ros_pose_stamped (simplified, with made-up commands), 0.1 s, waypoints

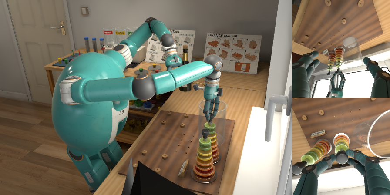R 578 -35 238, -1 0 -100, 22 98 0, 23, tips 0 -21 145, 12 19 146, -12 20 146. L 382 194 273, 39 -41 -82, 73 68 0, 112, tips 0 65 146, 12 -64 147, -12 -63 147. Base. Camera 743 -1146 880, -34 83 -44, 93 35 -6
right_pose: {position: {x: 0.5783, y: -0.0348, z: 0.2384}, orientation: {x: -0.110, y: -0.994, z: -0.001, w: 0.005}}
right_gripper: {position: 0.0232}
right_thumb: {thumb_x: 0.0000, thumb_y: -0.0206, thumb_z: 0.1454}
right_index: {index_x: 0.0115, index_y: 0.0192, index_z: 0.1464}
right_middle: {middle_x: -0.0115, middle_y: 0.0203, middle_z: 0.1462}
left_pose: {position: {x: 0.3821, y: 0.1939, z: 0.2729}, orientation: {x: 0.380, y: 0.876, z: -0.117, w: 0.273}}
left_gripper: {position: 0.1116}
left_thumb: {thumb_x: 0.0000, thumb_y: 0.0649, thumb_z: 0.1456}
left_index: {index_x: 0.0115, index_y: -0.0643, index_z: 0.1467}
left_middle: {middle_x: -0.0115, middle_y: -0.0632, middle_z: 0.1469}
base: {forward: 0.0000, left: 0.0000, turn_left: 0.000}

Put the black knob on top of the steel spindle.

right_pose: {position: {x: 0.5786, y: -0.0353, z: 0.2378}, orientation: {x: -0.222, y: -0.975, z: 0.002, w: 0.002}}
right_gripper: {position: 0.0265}
right_thumb: {thumb_x: 0.0000, thumb_y: -0.0236, thumb_z: 0.1454}
right_index: {index_x: 0.0115, index_y: 0.0212, index_z: 0.1464}
right_middle: {middle_x: -0.0115, middle_y: 0.0223, middle_z: 0.1462}
left_pose: {position: {x: 0.3832, y: 0.1933, z: 0.2740}, orientation: {x: 0.380, y: 0.876, z: -0.117, w: 0.273}}
left_gripper: {position: 0.1117}
left_index: {index_x: 0.0115, index_y: -0.0644, index_z: 0.1466}
left_middle: {middle_x: -0.0115, middle_y: -0.0636, middle_z: 0.1468}
base: {forward: 0.0001, left: -0.0001, turn_left: -0.001}
